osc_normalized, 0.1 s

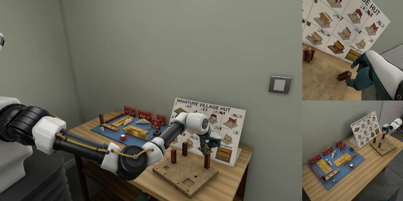R 480 -687 125, 2 -2 -100, 88 -47 2, 18, tips 15 23 125, 15 70 126, 6 43 74, -10 40 66, -22 39 60. Base. Camera -334 -734 665, 88 35 -33, 36 -93 -5

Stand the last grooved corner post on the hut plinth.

[0.042, 0.101, 0.043, 0.000, 0.000, 0.000, 0.62, 0.000, 0.000, 0.000, 0.000, 0.000, 0.000, 0.000, 0.000, 0.000, 0.000, 0.000, 0.000, 0.000, 0.000, 0.000, 0.000, 0.000, 0.000]
